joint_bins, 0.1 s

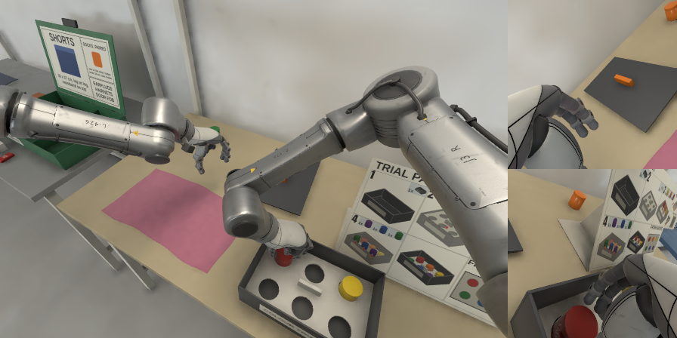R joints 90 25 -107 104 -95 94 3, 434 -92 82, 0 0 -100, 9 -100 0, 45, tips 14 20 133, 26 82 136, 7 80 136, -11 47 60. L joints 90 56 -107 109 59 -26 48, 672 109 176, 0 -1 -100, -71 71 -1, 68, tips 12 -9 134, 26 -93 136, 6 -93 136, -11 -43 72. Torso joints 803. Base. Head -1 44. Camera 140 -1 665, 72 -2 -70, -2 -100 0

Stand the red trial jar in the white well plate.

132 132 130 127 132 130 123 152 128 126 128 128 131 128 128 130 128 128 127 130 128 128 128 128 128 128 128 167 128 128 128 128 128 128 128 128 128 128 128 128 128 128 128 128 128 128
